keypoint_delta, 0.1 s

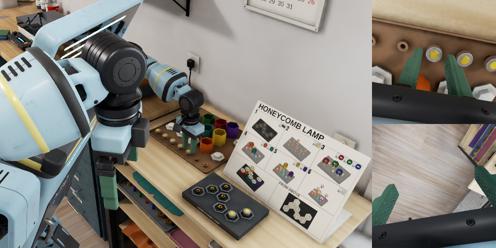R -90 428 476, 0 100 0, 15 0 99, 110. L 48 886 1167, 0 100 0, -66 1 75, 33. Base. Camera 927, 2 55 83, 100 -4 0

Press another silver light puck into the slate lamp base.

R500500500 L500512500500500500500500500
